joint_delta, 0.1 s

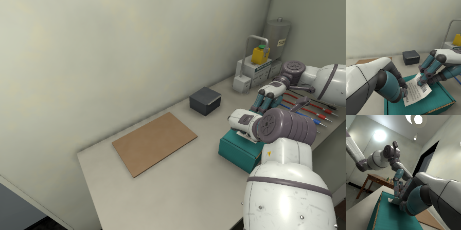R joints 87 25 -56 51 135 -77 -79, 849 -45 978, -14 65 -74, 5 76 65, 0, tips 21 50 152, 25 65 155, 9 56 78. L joints 72 28 -44 100 33 -75 70, 834 28 977, 10 -46 -88, -97 -22 0, 0, tips 20 -46 152, 27 -62 154, 9 -55 86. Torso joints 469. Base. Camera 581 455 1471, 66 -35 -67, -54 -84 -8

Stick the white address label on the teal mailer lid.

R500499500497499498499500t503511496i502486495m500500500 L493498498497493508502500t500498498i500497500m500501500 B500500500
